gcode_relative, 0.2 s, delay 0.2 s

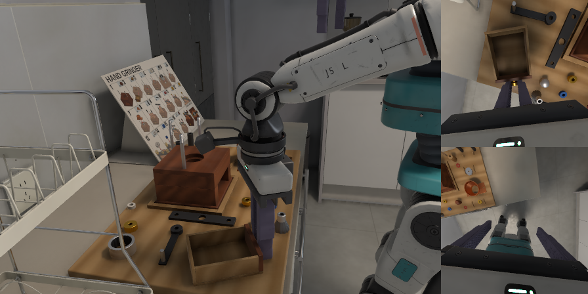R 305 7 347, 0 0 -100, 0 -100 0, 128. L 197 586 37, 0 0 -100, 73 -68 0, 16. Base. Camera -36 998 415, 56 -74 -38, -81 -58 -5

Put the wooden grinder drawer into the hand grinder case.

T2 G91 G1 X-2.2 Y-6.5 Z11.6 A-0.1 B0.1 C-1.3 S0.2
